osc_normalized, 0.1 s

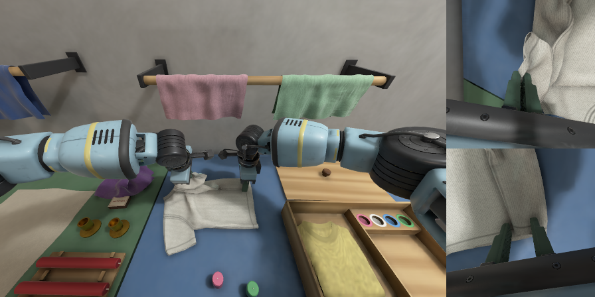R 577 -80 23, 0 0 -100, 100 -2 0, 29. L 584 124 73, 42 0 -91, -91 1 -42, 4. Base. Head 0 38. Camera 215 0 479, 79 0 -61, 0 -100 0

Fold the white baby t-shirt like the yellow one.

[-0.003, -0.001, -0.009, 0.000, 0.000, 0.000, 0.54, 0.000, 0.000, 0.000, 0.000, 0.000, 0.000, 0.99, 0.000, 0.000, 0.000, 0.000, 0.000]
